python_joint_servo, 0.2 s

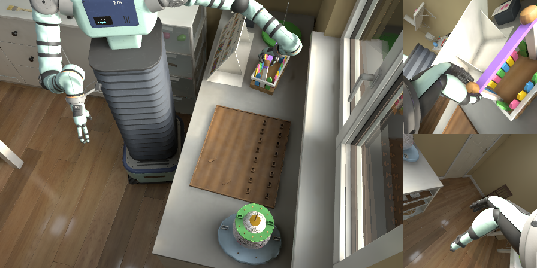R joints 33 14 -25 115 57 -133 87, 456 -100 365, 0 0 -100, 100 0 0, 81, tips 13 -10 103, 18 89 104, 3 90 105. L joints -29 61 21 62 129 -139 -122, 22 652 203, 0 0 -100, 65 76 0, 32, tips 14 -18 104, 17 -62 105, 2 -62 106. Torso joints 438. Base. Camera 1137 318 1405, -52 0 -85, 5 100 -3
right.servo_j([0.572, 0.249, -0.437, 2.005, 0.991, -2.324, 1.511])
right.gripper.move(0.081)
right.move_thumb(0.013, -0.010, 0.103)
right.move_index(0.018, 0.089, 0.104)
right.move_middle(0.003, 0.090, 0.105)
left.servo_j([-0.500, 1.068, 0.368, 1.086, 2.246, -2.433, -2.135])
left.gripper.move(0.032)
left.move_thumb(0.014, -0.018, 0.104)
left.move_index(0.017, -0.062, 0.105)
left.move_middle(0.002, -0.062, 0.106)
torso.move(0.438)
base.move(0.000, 0.000, 0.000)

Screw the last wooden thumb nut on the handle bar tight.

left.gripper.move(0.036)
left.move_thumb(0.013, -0.015, 0.104)
left.move_index(0.017, -0.064, 0.105)
left.move_middle(0.002, -0.064, 0.106)
